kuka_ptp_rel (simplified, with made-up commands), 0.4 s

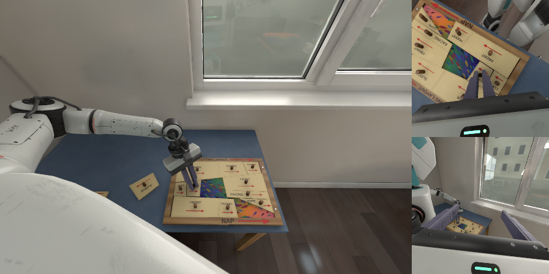R joints 88 134 -67 110 -3 80 -64, 254 -394 523, 58 80 -13, 80 -59 -8, 128. L joints 68 59 -94 110 -90 64 -67, 355 195 36, -14 -31 -94, -91 42 0, 11. Torso joints 397. Base. Head 26 46. Camera 142 35 587, 62 31 -72, 44 -90 0

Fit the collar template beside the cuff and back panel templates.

L: PTP_REL {A1 -0.09, A2 0.24, A3 -0.04, A4 0.01, A5 0.01, A6 -0.08, A7 -0.25}
L: GRIP(32.3)
